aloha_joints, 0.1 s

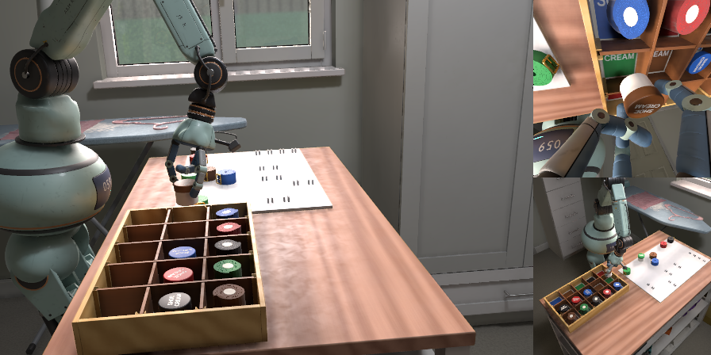R joints 23 32 116 -26 43 119, 322 -231 121, -32 -22 -92, -45 -82 35, 46, tips 0 28 103, 51 29 147, -4 3 145. Torso joints 314. Base. Camera 441 -1333 475, 6 95 -30, 100 -8 -4
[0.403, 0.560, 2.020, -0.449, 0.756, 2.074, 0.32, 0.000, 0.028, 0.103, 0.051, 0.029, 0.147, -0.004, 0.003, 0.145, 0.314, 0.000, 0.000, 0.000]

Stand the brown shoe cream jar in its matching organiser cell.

[0.495, 0.608, 1.936, -0.468, 0.774, 1.998, 0.22, 0.000, 0.028, 0.104, 0.039, 0.023, 0.147, 0.006, 0.006, 0.141, 0.314, 0.000, 0.000, 0.000]
